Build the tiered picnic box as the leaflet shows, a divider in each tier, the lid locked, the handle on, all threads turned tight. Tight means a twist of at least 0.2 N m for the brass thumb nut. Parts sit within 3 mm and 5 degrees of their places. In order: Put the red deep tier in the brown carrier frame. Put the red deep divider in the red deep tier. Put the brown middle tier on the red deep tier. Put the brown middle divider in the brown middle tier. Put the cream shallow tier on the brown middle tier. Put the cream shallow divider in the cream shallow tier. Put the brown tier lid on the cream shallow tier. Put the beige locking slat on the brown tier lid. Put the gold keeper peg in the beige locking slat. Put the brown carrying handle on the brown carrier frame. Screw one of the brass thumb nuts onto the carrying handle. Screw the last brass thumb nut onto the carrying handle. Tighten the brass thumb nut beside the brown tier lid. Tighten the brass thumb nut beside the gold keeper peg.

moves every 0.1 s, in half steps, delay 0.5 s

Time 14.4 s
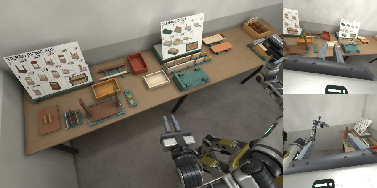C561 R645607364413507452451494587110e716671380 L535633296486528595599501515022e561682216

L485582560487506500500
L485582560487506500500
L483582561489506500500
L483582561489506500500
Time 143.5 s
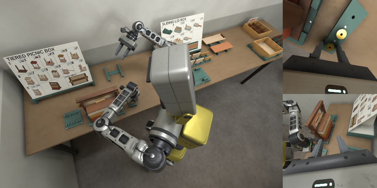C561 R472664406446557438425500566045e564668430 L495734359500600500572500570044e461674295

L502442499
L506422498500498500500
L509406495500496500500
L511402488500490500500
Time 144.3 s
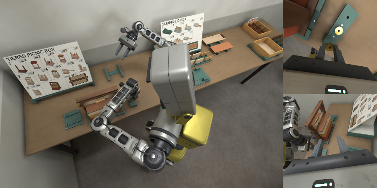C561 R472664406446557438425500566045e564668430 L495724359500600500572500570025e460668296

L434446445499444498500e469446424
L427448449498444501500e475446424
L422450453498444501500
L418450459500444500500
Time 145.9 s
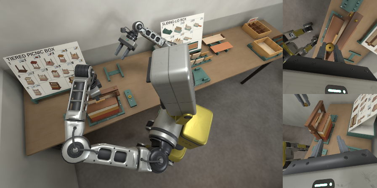C561 R472664406446557438425500566045e564668429 L446667334501600500439501579025e451628264

L475520496499484503500
L489510498501492502500
L495504498
hold
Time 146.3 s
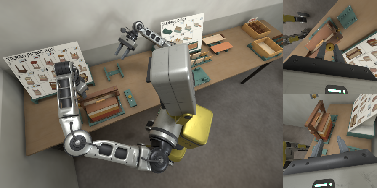C561 R472664406446557438425500566045e564668429 L428666335500600500412500548025e451628269

hold
hold
L502506499
L502512499
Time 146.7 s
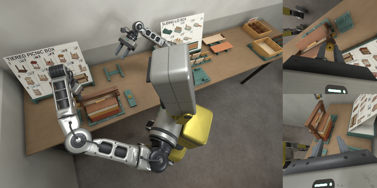C561 R472664406446557438425500566045e564668430 L421670334500600500406500535025e451630270

L500516500
L500514500
L500510500
L500506500
L500504500
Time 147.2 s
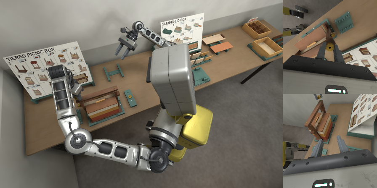C561 R472664406446557438425500566045e564668430 L421671334500600500406500535025e451631270

hold
hold
R504510494503498497500
R509522488508494493500
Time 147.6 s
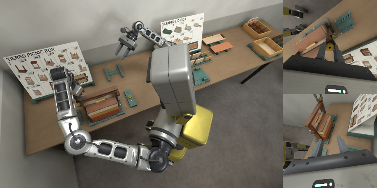C561 R472664406446557438425500566045e564668430 L421674334500600500406500535025e450632269

R515542478515488488500
R520558467522484484500
R529576460528480482500
R534584457529476481500
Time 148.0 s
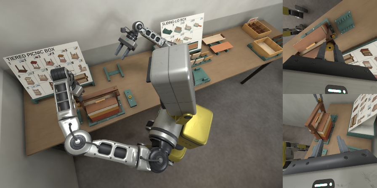C561 R472664406446557438425500566045e564668430 L422674334500600500406500535025e450632269

R535588454531476481500
R532588453532478482500
R532586451535478484500
R529586450535476484500
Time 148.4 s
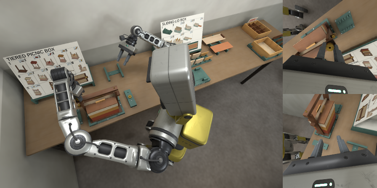C561 R475672401456568441420500559045e563669429 L422674334500600500406500535025e450632269

R525584451535476486500
R523582452537476489500
R518576455535476492500
R513568459533478493500
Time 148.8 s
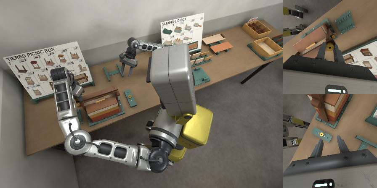C561 R483694390479587455410500543045e562671429 L422674334500600500406500535025e450632269

R509556465528482495500
R505544473522486497500
R502530482516492497500
R500518489508494499500
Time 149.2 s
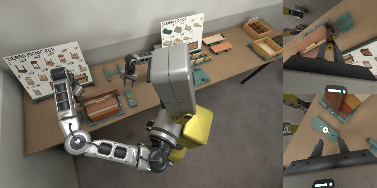C561 R489712379494597478403499525045e554676426 L422674334500600500406500535025e450632269

hold
R501502497
hold
R500500500
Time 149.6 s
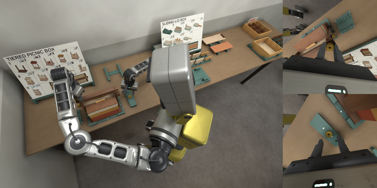C561 R490724372500600498401500513045e545681421 L422674334500600500406500535025e450632269

R500502500
R502510499
R504520499502500499500
R502532499
R499538498
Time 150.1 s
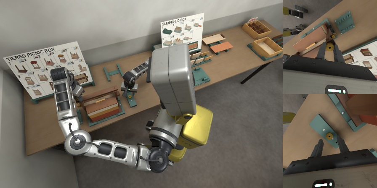C561 R490725371500600500401500511045e543682420 L422674334500600500406500535025e450632269

R499532498
R500520500
R500508500
hold
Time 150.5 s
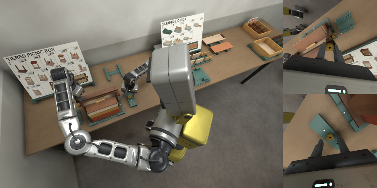C561 R491728371500600501401500511045e543683419 L422674334500600500406500535025e450632269

R500500500
hold
R500500500500500500460
R500500500500500500460
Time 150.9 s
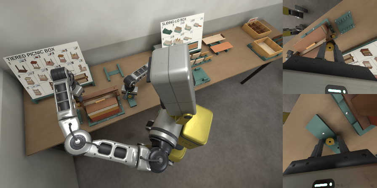C561 R491734370500600501401500511045e544685419 L422674334500600500406500535025e450632269

R500500500500500500474
hold
R500498500
R500490500
R500476500500498500500
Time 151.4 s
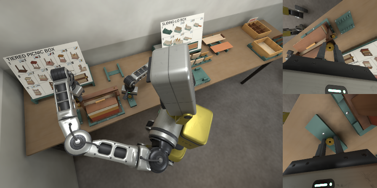C561 R491734370500600501401500511026e544685419 L422674334500600500406500535025e450632269

R508460504500484500500
R517448505500468500500
R524448502500452500500
R523450498499444498500
R514440493499440498500e490456514
R503424484500438500500e472434512
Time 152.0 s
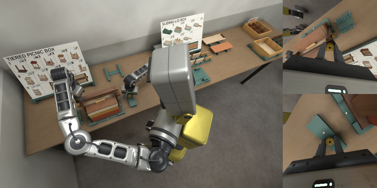C561 R491733370500600501401500511025e544684419 L422674334500600500406500535025e450632269

R492412477500440500500e460414506
R484404472499442498500e452412496
R477402472499444498500e454406489
R472402474500444500500e458404483 Le500502500
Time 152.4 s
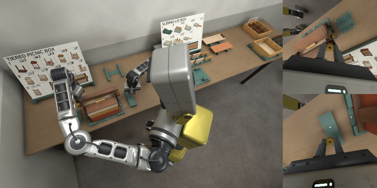C561 R495722371499600500402499483025e545678422 L422674334500600500406500535025e450632269

R468404475500442500500e464408476
R464406476500440500500e469418473
R460414478500440500500e474422469
R457426479500440500500e477428466
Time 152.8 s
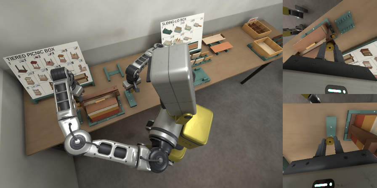C561 R494702366500600500423500437025e537661423 L422674334500600500406500535025e450632269

R449446482500440500500e474446462
R445466483500442500500e472466463
R446490485500452500500e474478467
R452506485501462502500e476492473
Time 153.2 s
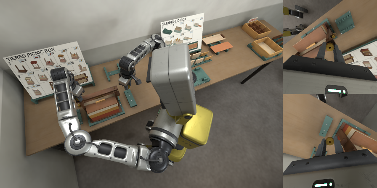C561 R487681361500600500457500410025e529642418 L422674334500600500406500535025e450632269

R465512491501474502500
R480512497500486500500
R491506499
R497502499
